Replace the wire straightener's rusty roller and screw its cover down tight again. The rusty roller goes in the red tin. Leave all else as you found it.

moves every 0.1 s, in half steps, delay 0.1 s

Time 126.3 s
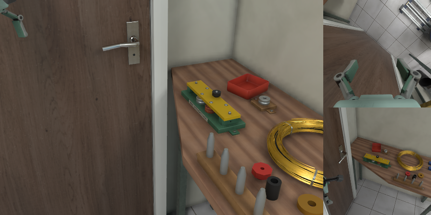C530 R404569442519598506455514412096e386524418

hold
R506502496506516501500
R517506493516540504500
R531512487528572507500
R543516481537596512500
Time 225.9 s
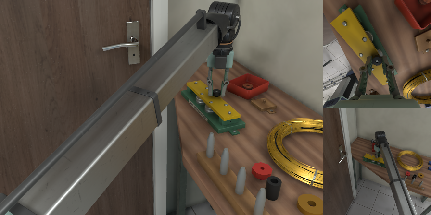C530 R541615472500600500599500489025e528564452

hold
hold
hold
hold
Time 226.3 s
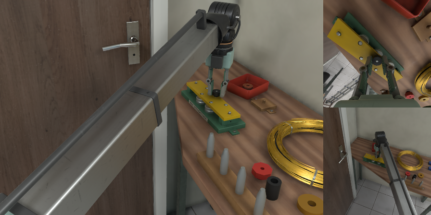C530 R541615472500600500593500464025e528564452

R499500502500498500514
hold
hold
R500500500
hold
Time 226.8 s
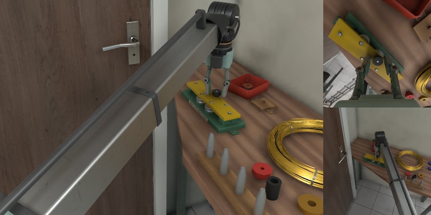C530 R541615472500600500594500465039e528564452

hold
R500500500500476500500
R500500500500432500500
R500500500500390500500
R500500500500366500500
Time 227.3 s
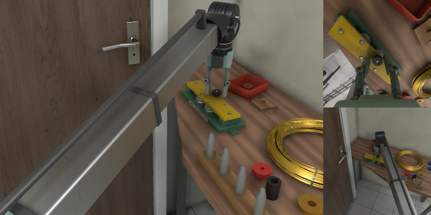C530 R541615472500600500597500476039e528564452

R500500500500358500500
R500500500500354500500
R500500500500354500500
R500500500500352500500
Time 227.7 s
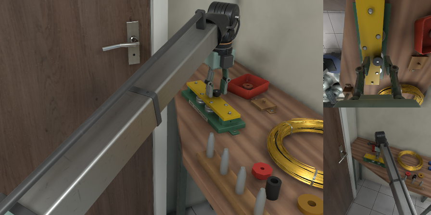C530 R541615472500600500591500541039e528564452

R500500500500354500500
R500500500500354500500
R500500500500354500500
R500500500500354500500
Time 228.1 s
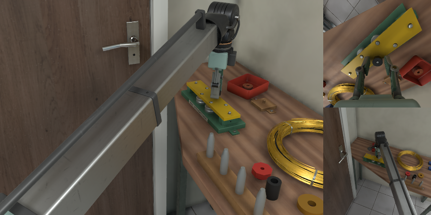C530 R541615472500600500521500598039e527564452

R500500500500352500500
R500500500500352500500
R500500500500354500500
R500500500500354500500
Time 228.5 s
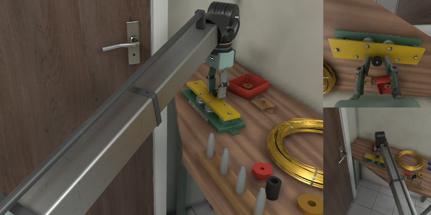C530 R541615472500600500442500582039e528564452

R500500500500354500500
R500500500500354500500
R500500500498354499500
R500500500498354499500
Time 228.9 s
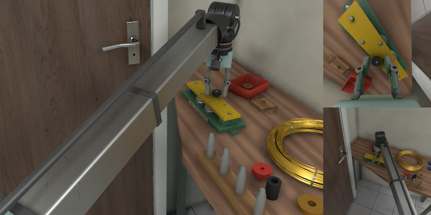C530 R541615472500600500401500513039e528564452

R500500500500352500500
R500500500500352500500
R501500498500352500500
R500500500500354500500
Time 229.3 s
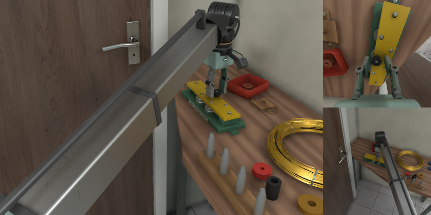C530 R541615472500600500417500444039e528564452

R500500500500354500500
R500500500500354500500
R500500500500354500500
R500500500500354500500
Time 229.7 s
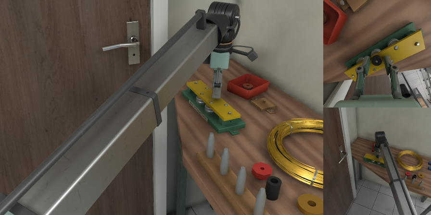C530 R541615472500600500495500400039e528564452

R500500500500374500500
R500500500500408500500
R500500500500446500500
hold
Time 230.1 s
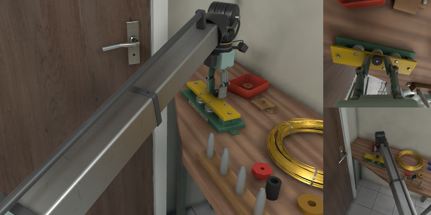C530 R541615472500600500558500419039e528564452

hold
hold
R500500500500500500461
hold
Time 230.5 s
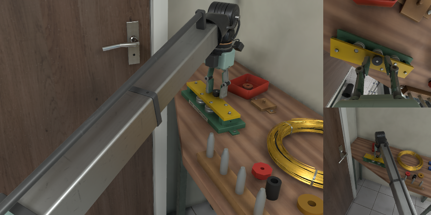C530 R541615472500600500571500429039e528564452

hold
hold
hold
hold
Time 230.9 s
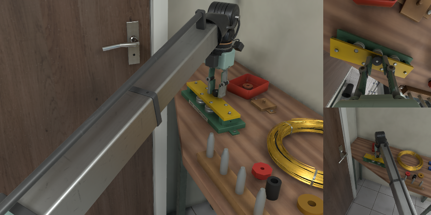C530 R541615472500600500571500429026e528564452

R500500500500526500500
R500500500500570500500
R500500500500612500500
R500500500500636500500
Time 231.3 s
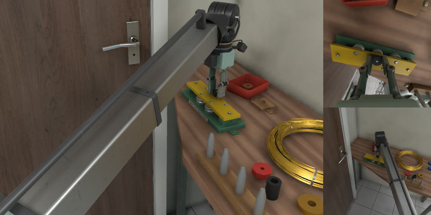C530 R541615472500600500561500421026e528564452

R500500500500644500500
R500500500500648500500
R501500498500648500500
R501500498500650500500
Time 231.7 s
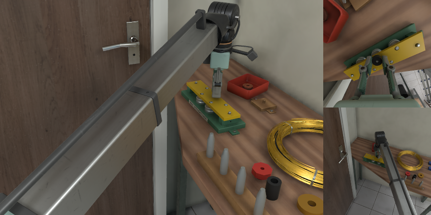C530 R541615472500600500478500402026e528564452

R499500497500648500500
R499500497500650500500
R500500496500648500500
R500500496500650500500
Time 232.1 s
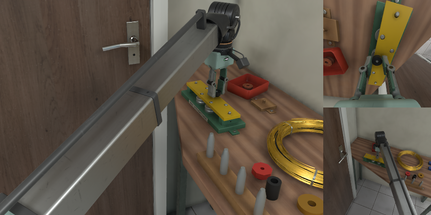C530 R541615473500600500413500451026e528564452

R498500495500648500500
R498500495500648500500
R498500495498648499500
R497500496497650501500
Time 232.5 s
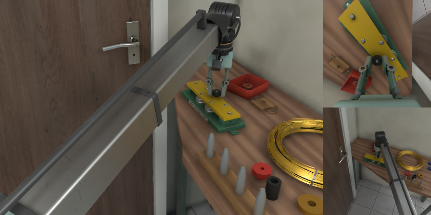C530 R541615473500600501405500532026e528564452

R497500496499650502500
R496500496499650502500
R496500496499648502500
R496500496499648502500
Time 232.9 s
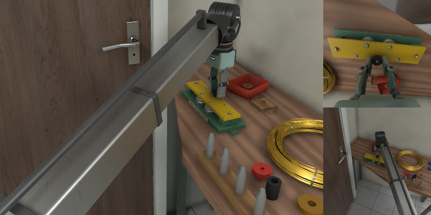C530 R542615473500600500461500592026e528564452

R495500497499648502500
R495500497499648502500
R495500497500648500500
R496500498500648500500
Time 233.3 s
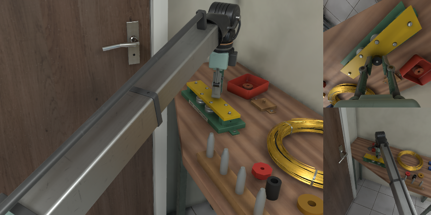C530 R542615472500600500542500591026e528564452

R496500500500648500500
R496500500500650500500
R496500500500650500500
R497500501500648500500
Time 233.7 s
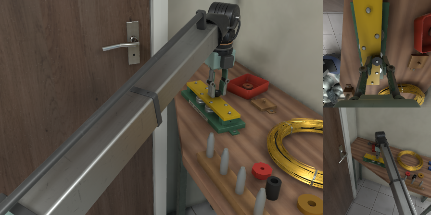C530 R541615472500600500592500540026e528564452

R497500501500624500500
R497500501500578500500
hold
R497500501500512500500
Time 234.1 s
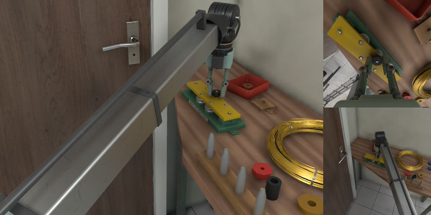C530 R541615472500600500594500467026e528564452

hold
hold
hold
R500500500500498500512
hold
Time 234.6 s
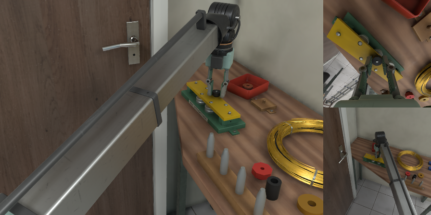C530 R541615472500600500593500464026e528564452

hold
hold
R500500500500492500500
R500500500500454500500
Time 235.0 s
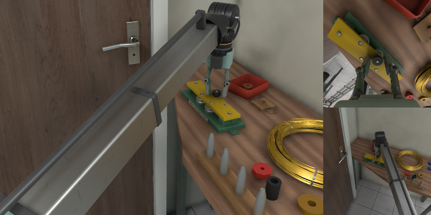C530 R541615472500600500594500465038e528564452

R500500500500410500500
R500500500500376500500
R500500500500360500500
R500500500500356500500
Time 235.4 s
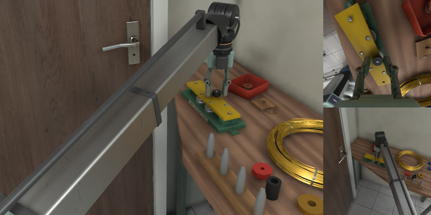C530 R541615472500600500599500512038e528564452

R500500500500354500500
R500500500500354500500
R500500500500352500500
R500500500500352500500
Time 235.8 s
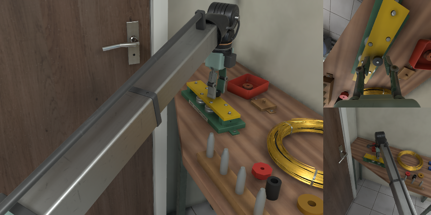C530 R541615472500600500559500581038e528564452

R500500500500354500500
R500500500499354502500
R500500500499354502500
R500500500500354500500
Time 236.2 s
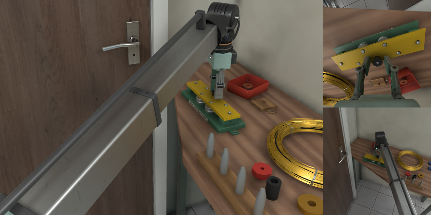C530 R541615472500600500480500598038e528564452

R500500500500354500500
R500500500500354500500
R500500500500352500500
R500500500500352500500
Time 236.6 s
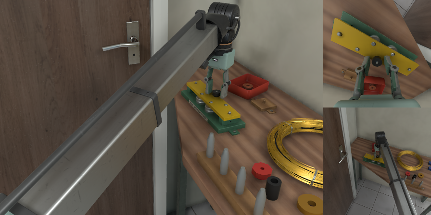C530 R541615472500600500415500552038e528564452

R500500500500354500500
R500500500500354500500
R500500500500354500500
R500500500500354500500
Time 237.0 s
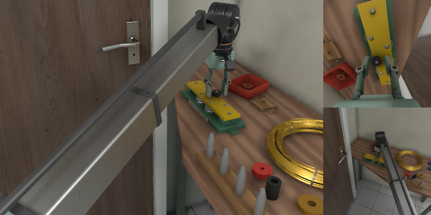C530 R541615472500600500404500472038e528564452

R500500500500354500500
R500500500500354500500
R500500500500352500500
R500500500500352500500
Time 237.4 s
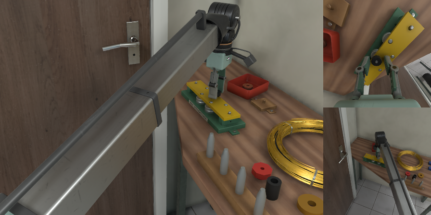C530 R541615472500600500446500416038e528564452

R500500500500352500500
R500500500500354500500
R500500500500360500500
R500500500500390500500
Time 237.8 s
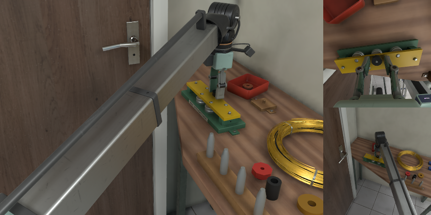C530 R541615472500600500536500407038e528564452

R500500500500428500500
R500500500500464500500
hold
hold
